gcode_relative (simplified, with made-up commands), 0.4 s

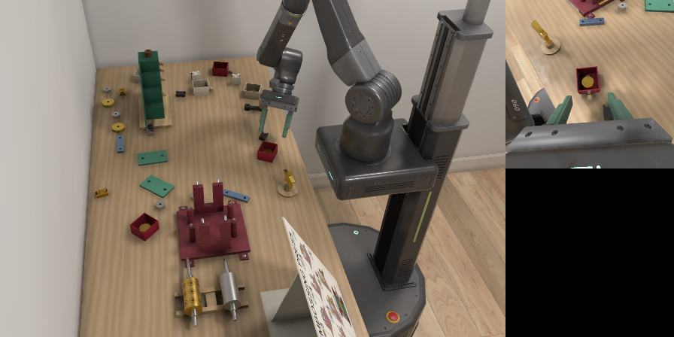R 299 -156 59, 30 49 -82, 86 -51 0, 66. Base. Camera 627 1134 1097, -15 -73 -67, -98 19 2

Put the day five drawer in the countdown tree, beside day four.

G91 G1 X-1.0 Y2.3 Z-3.3 A-0.2 B-0.4 C0.1 S66.2
